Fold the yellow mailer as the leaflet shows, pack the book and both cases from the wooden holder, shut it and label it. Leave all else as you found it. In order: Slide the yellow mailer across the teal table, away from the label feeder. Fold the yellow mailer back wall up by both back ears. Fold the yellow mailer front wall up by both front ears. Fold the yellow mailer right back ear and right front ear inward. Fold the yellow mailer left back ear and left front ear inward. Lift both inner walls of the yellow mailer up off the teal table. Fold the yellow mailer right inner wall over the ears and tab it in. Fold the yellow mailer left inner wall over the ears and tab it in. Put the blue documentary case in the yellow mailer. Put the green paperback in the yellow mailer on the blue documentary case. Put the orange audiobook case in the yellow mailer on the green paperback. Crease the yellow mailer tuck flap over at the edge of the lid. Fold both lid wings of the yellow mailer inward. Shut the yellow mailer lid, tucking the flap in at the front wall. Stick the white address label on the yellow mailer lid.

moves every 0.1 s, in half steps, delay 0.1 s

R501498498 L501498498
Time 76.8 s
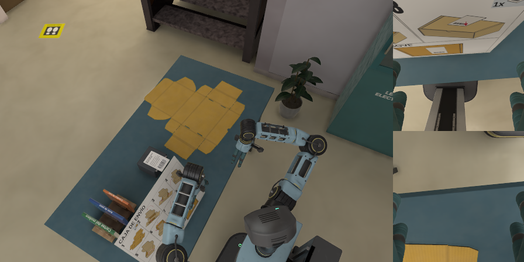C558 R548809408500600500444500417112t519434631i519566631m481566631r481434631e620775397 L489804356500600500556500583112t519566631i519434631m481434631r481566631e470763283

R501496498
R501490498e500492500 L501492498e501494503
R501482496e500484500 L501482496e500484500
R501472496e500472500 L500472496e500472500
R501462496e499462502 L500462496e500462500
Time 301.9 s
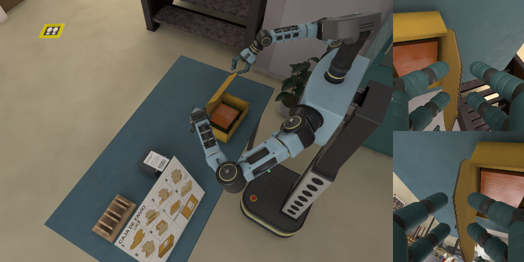C558 R547783523440577480568536436019t519482630i519517630m481517630r481483630e656730537 L496783447497578563415464540019t519518631i519483630m481483630r481517631e524728342

R470542488t500504499i500494498m500494498r500505498 L500542532t500499500i500499501m500499501
R481526493t500499501i500503501m500503501r500497501 L500526522t500500501
Rr500497501 Lt500499500r500501500
hold
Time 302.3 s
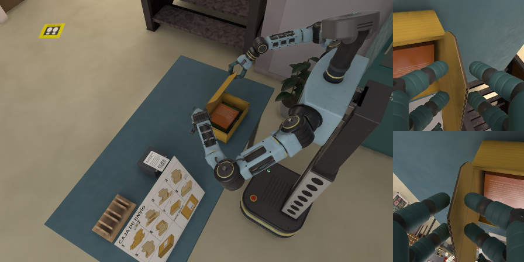C558 R542790521438576480567537436017t519483631i519516630m481516630r481484630e652734535 L496790453496577564416462539020t519518631i519482631m481482631r481517631e523733346

Rt500504501i500497501m500497501r500503501 Lt500494500i500506500m500505500r500495500
R501500498 Lt500495500
Rt500505500r500505500 Lt500495500i500506500m500505500r500495500
Rt500506500i500495500m500495500r500505500 Lt500495500i500506500m500505500r500495500
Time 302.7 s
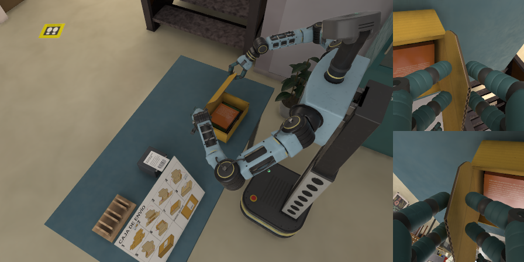C558 R542790521438576481567537436011t519487632i519513631m481514631r481486631e652734535 L496790453496577564416462539010t519513631i519487631m481486631r481513631e523733346

R501498498t500506500i500495500m500495500r500505500 Lt500495500i500506500m500505500r500495500
Rt500506500i500495500m500495500r500505500 Lt500495500i500506500m500505500r500495500
Rt500501500i500495500m500495500r500505500 Lt500495500i500506500m500505500r500495500
Ri500495500m500495500r500505500 Lt500500499i500501500m500506500r500495500
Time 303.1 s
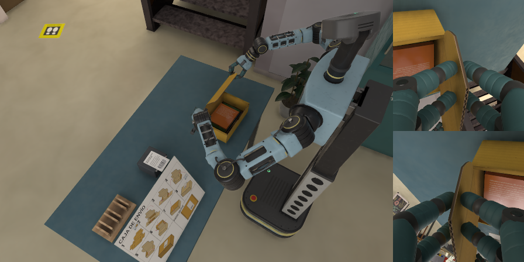C558 R542790521438576481567537436001t519492632i519509632m481509631r481491631e652734535 L496790453495577564416462539001t519509632i519492632m481491632r481509632e523733346

Rt500504499i500497499m500497499r500503499 Lt500496498i500506497m500505498r500495498
Rt500509496i500493496m500493496r500507496 Lt500493496i500511494m500509495r500491495
Rt500512495i500489494m500489494r500512494 Lt500490496i500514493m500513493r500487493
Ri500487493m500487493r500512493 Lt500491496
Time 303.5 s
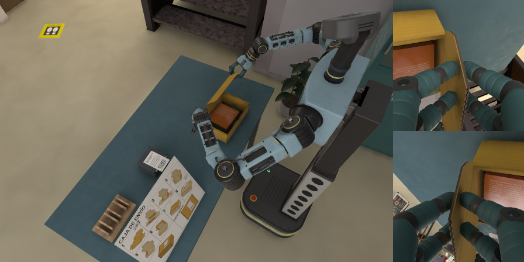C558 R542790521438576480567537436000t519493631i519508631m481508631r481493631e651734535 L496790453496577564416462539000t519508631i519493631m481493631r481507631e523733346

Rt500509496 Lm500512494
Rm500488494r500511495
Rr500511495
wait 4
R504498500 L501498496
hold
hold
hold
R509498495496512500500 L507498494501486496500
R512500492494526500500 L514500493503474493500
R516500487489536500500 L519500490504462489500
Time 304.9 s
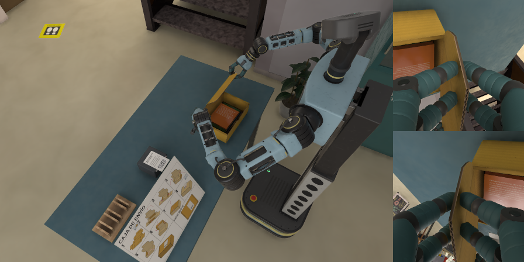C558 R542790520438576481565537433000t519493631i519508631m481508631r481493630e652734535 L497790453494577564415463537000t519508631i519493631m481493631r481507631e524733345

R517500485488540502500 L521500491504460489500
R516500483487542501500 L523502492505458487500
R511502483487542501500 L522502494507458488500
R509502482485542500500 L521504496507458488500
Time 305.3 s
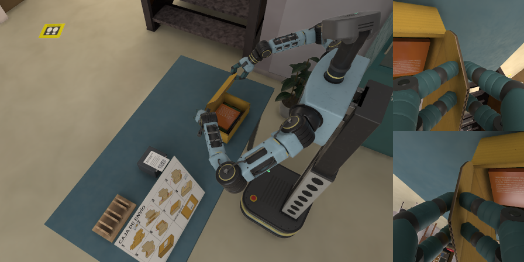C558 R545790518435575491549532419000t519493631i519507631m481509631r481494630e655735534 L500790451485576564407468516000t519508631i519494631m481492631r481507631e525734343

R510504480484542502500 L522504498507458488500
R508504480484542502500 L522502500508458486500
R506504479484542502500 L523504501508458486500
R505502478484542502500 L523504503510458485500
